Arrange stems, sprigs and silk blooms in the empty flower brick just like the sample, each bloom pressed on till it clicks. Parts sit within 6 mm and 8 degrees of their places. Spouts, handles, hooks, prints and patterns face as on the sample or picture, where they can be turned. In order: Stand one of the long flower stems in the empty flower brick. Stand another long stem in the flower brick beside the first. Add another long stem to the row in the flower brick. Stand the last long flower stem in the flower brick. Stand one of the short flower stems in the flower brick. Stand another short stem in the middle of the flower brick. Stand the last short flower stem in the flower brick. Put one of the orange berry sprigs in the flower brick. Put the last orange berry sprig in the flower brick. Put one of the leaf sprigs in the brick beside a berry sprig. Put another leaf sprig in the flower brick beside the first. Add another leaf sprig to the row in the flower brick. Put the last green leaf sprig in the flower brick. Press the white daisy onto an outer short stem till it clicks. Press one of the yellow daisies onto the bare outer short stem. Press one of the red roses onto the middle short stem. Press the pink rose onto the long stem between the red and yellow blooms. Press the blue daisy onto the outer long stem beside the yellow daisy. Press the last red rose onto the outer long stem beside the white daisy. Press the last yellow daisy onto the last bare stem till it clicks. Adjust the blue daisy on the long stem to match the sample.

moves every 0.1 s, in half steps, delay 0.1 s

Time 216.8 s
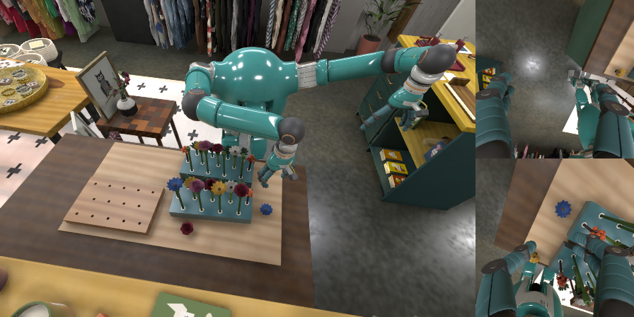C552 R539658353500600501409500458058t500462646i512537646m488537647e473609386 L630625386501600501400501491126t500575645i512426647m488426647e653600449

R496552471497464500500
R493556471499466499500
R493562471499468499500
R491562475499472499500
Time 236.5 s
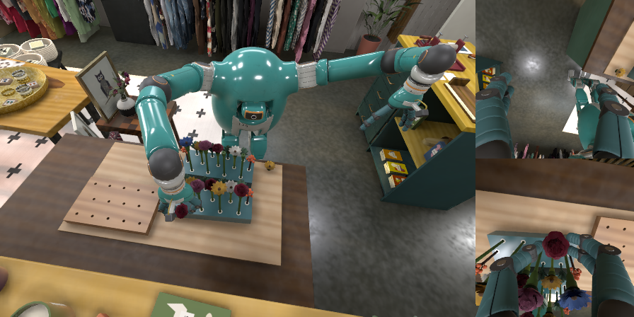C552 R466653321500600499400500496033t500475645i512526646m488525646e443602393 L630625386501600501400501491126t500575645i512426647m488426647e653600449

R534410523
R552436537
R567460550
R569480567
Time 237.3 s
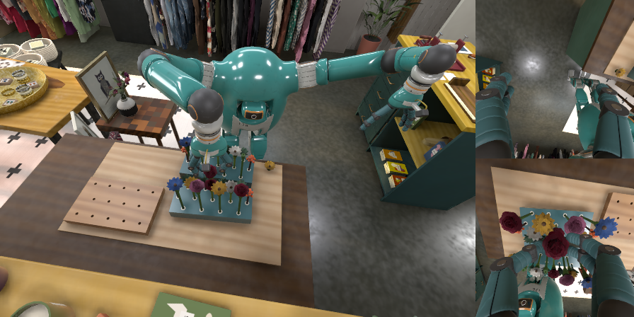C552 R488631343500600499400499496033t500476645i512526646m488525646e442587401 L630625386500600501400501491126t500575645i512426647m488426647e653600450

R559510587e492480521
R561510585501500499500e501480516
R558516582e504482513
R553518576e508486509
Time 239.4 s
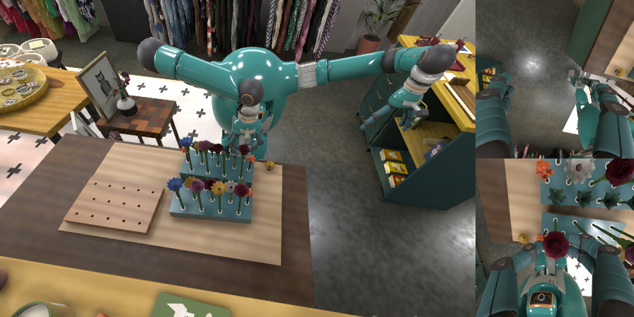C552 R512646375500600499400500496033t500476645i512526646m488525646e444582405 L630625386501600501400501491126t500575645i512426647m488426647e653600450

hold
R500502500t500505498i500496499m500496499
R500502497t500501500i500499500m500499500
R500502497t500499500i500502500m500502500
Rt500498500i500503500m500503500
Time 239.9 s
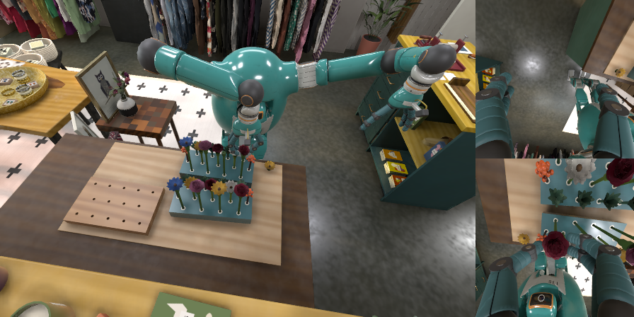C552 R513647375500600499400500496034t500475645i512526646m488525646e444582405 L630625386500600501400501491126t500575645i512426647m488426647e653600450

Rt500497500i500504500m500504500
Rt500491500i500508500m500508500
Rt500489500i500509500m500509500
R500498500i500506500
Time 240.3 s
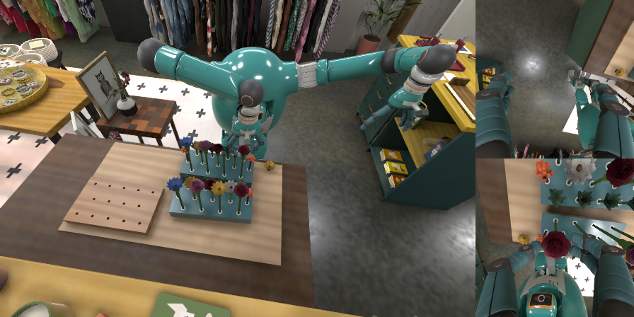C552 R513647375500600499400500496047t500468645i512532646m488532646e444582405 L630625386500600501400501491126t500575645i512426647m488426647e653600450

R500488500
R500474500
R500464500
R504462502e508484512
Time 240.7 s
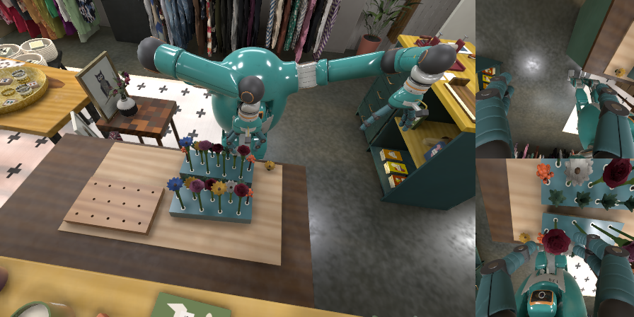C552 R512643375500600499400500496058t500462645i512536646m488537646e444581405 L630625386501600501400501491126t500575645i512426647m488426647e653600449

R523472501
R542486502
R544498501
R533506500
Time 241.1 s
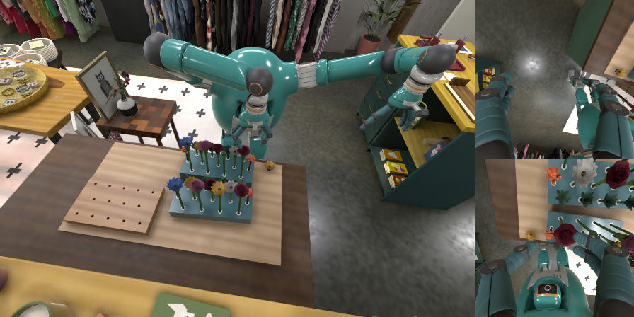C552 R519638375500600499400500496058t500462645i512536646m488537646e449579406 L630625386501600501400501491126t500575645i512426647m488426647e653600449

R516510499
R504514499
R500520500
R501524501
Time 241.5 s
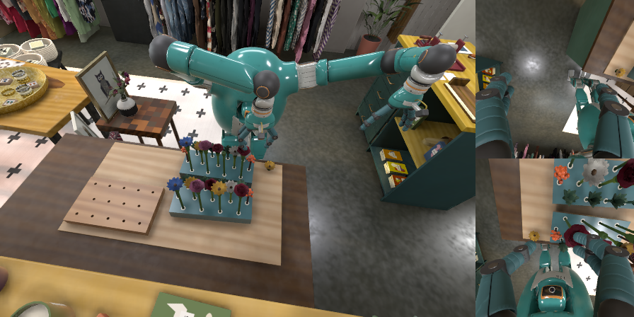C552 R522640375500600499400500496058t500462645i512536646m488537646e453579404 L630625386501600501400501491126t500575645i512426647m488426647e653600449

R503528500i500501501m500501501
R501532499
R500532497i500503502m500502502
R497528497m500503503
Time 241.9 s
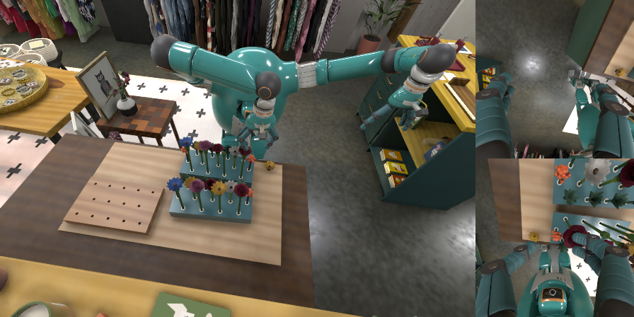C552 R523641376499600498400499496056t500462645i512535645m488535645e454580404 L630625387500600501400501491126t500575645i512426647m488426647e653600449

R494516497i500504503
R492500497i500505503m500504503e486498505
R493492498i500505503m500504503
R493486498
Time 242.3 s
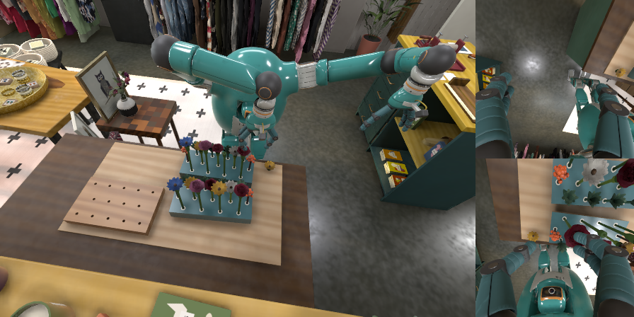C552 R522641375498600499400498496058t500462645i512537647m488537647e454579404 L630626386500600501400501491126t500575645i512426647m488426647e653600449

R479484500i500501500m500499500
R462490499i500498499m500498499
R458500498i500497498
R465510497i500498499m500499499
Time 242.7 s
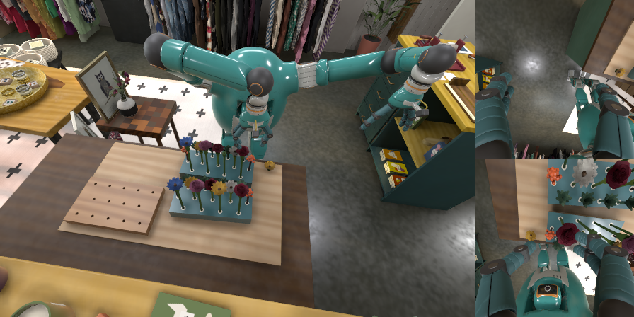C552 R516638375500600499400500496059t500462645i512539648m488538648e449579406 L630625387500600500400500491126t500575645i512426647m488426647e653600450

R480524499
R496534501t500504500i500496500m500495499
R501536501i500495500
R500530500t500505501i500495500m500495500e502504496
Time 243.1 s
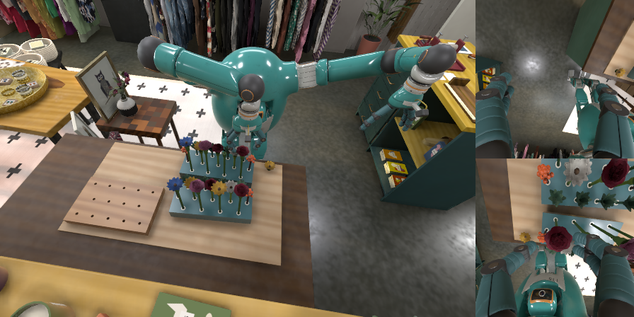C552 R513644375500600499400500496055t500463645i512536647m488535647e444581405 L630625386500600501400501491126t500575645i512426647m488426647e653600450

R500518500t500505500i500495500m500495500
Rt500505500i500495500m500495500
R500502500t500505500i500495500m500495500
Rt500502500i500495500m500499500
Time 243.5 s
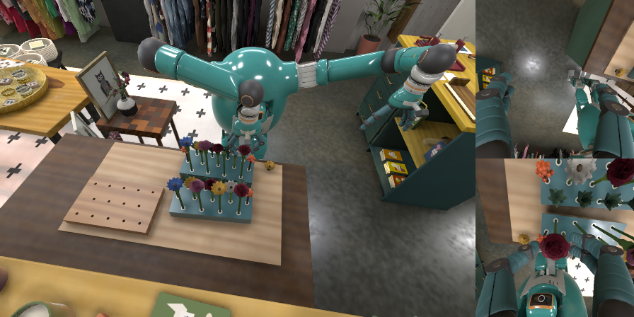C552 R513647375500600499400500496044t500469645i512530647m488530647e444582405 L630625386501600501400501491126t500575645i512426647m488426647e653600450

Rt500499500i500494500
Ri500494500
Rt500503499i500499499m500498499
R500498500t500509498i500498499m500495499
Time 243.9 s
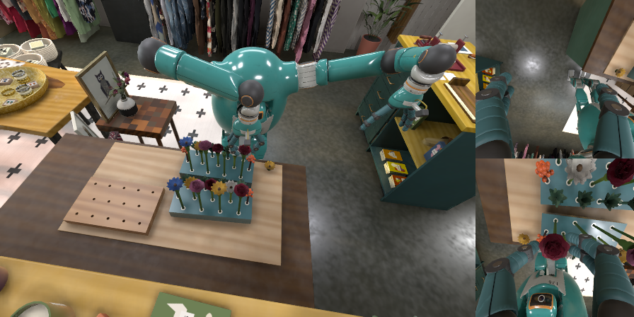C552 R513647375500600499400500496043t500468646i512525647m488530647e444582405 L630625386501600501400501491126t500575645i512426647m488426647e653600450

R500486506497500500500t500513497i500495498m500493498
R500472508494500500500i500493498m500493499
R499468511494500500500m500492499
R501474510i500492498
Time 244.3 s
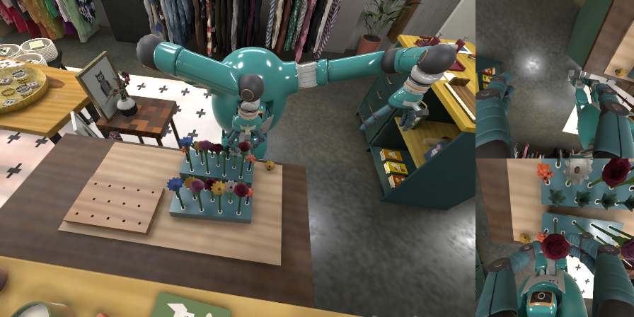C552 R512643376500600497400500496038t500472645i512526646m488529646e443580406 L630625386501600501400501491126t500575645i512426647m488426647e653600450

R500486506497500500500t500508498
R500496500
hold
Rt500509498m500492498
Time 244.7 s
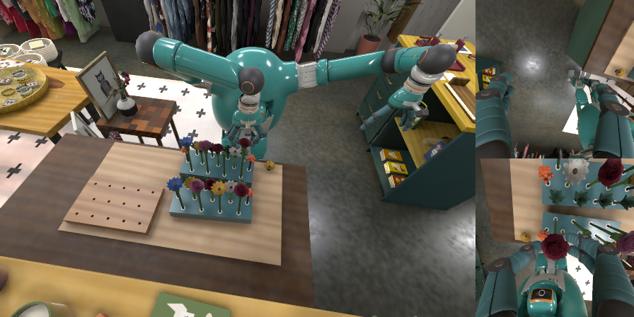C552 R512640377500600495400500496036t500472645i512524646m488527646e443579408 L630625386500600501400501491126t500575645i512426647m488426647e653600450

hold
hold
R498514491504500499500
R494528484508500500500t500506499i500495499m500495499
